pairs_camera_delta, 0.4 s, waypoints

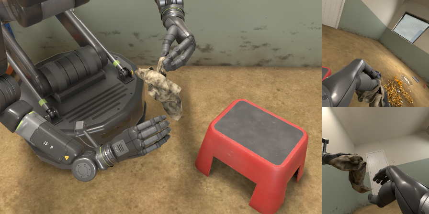R -6 41 873, 80 -40 44, 38 -23 -90, 40, tips 15 19 124, 21 74 126, 4 75 126, -12 75 121, -28 77 109. L 13 -113 815, -50 81 -30, -84 -37 40, 0, tips 15 -41 125, 22 -50 126, 6 -50 126, -12 -47 122, -27 -49 109. Camera 1103, -3 -71 -71

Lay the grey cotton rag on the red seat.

R: position x=+6 y=-4 z=+0 rotation rx=-1.8 ry=+0.9 rz=-1.5 grip=-1 thumb thumb_x=+0 thumb_y=+0 thumb_z=+0 index index_x=+0 index_y=+0 index_z=+0 middle middle_x=+0 middle_y=+0 middle_z=+0 ring ring_x=+0 ring_y=+0 ring_z=+0 little little_x=+0 little_y=+0 little_z=+0 | L: position x=+0 y=+0 z=+0 thumb thumb_x=+7 thumb_y=-44 thumb_z=-27 index index_x=-4 index_y=+26 index_z=-14 middle middle_x=-1 middle_y=+13 middle_z=-7 ring ring_x=+0 ring_y=+0 ring_z=+0 little little_x=+0 little_y=+0 little_z=+0
